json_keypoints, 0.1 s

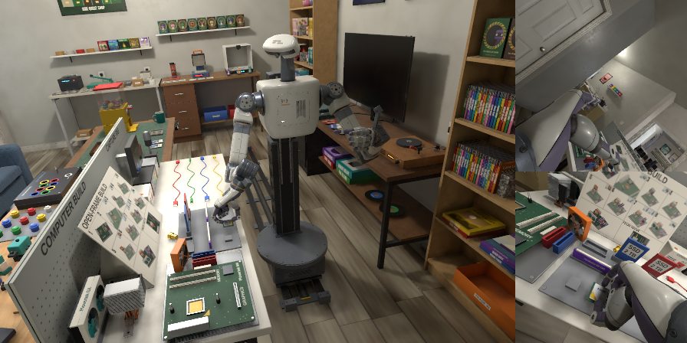R 569 -410 32, 23 0 -97, 0 -100 0, 17, tips 17 24 107, 17 68 108, 6 45 63, -10 42 56, -22 41 51. L 621 32 350, -2 -98 17, -98 -1 -19, 96, tips 15 12 123, 21 -106 124, 4 -106 125, -13 -107 122, -28 -104 102. Base. Camera 1612 -450 740, -89 15 -43, 20 98 -8
{"right": {"points": [541.7, -409.5, 149.2, 568.7, -391.0, 32.2, 568.8, -428.4, 32.3], "thumb": [16.9, 24.0, 106.9], "index": [17.1, 67.9, 108.0], "middle": [6.3, 44.9, 62.7], "ring": [-10.2, 42.2, 56.0], "little": [-21.8, 41.4, 50.8]}, "left": {"points": [623.8, 150.1, 329.7, 564.3, 31.2, 339.3, 678.1, 32.6, 361.5], "thumb": [15.0, 12.0, 123.1], "index": [21.1, -105.6, 124.2], "middle": [4.0, -106.2, 125.3], "ring": [-12.6, -106.9, 121.5], "little": [-28.1, -104.4, 102.2]}, "base": [0.0, 0.0, 0.000]}

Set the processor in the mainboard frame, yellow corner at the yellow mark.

{"right": {"points": [539.9, -410.9, 149.2, 567.0, -400.0, 32.3, 567.0, -422.1, 32.3], "thumb": [16.8, 29.6, 104.4], "index": [18.3, 59.8, 104.8], "ring": [-10.4, 42.5, 55.9], "little": [-21.1, 40.6, 51.2]}, "left": {"points": [623.7, 150.2, 329.8, 564.2, 31.3, 339.3, 678.1, 32.8, 361.6]}}
